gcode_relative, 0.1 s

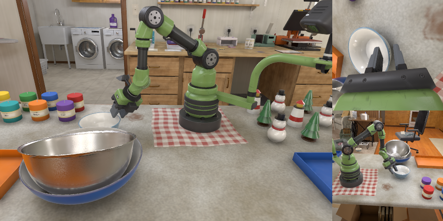R 276 -194 72, 22 -56 -80, -94 9 -32, 28. Camera 714 469 426, -67 -62 -40, -69 73 2

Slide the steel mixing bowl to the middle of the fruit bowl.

G91 G1 X-1.1 Y2.8 Z4.0
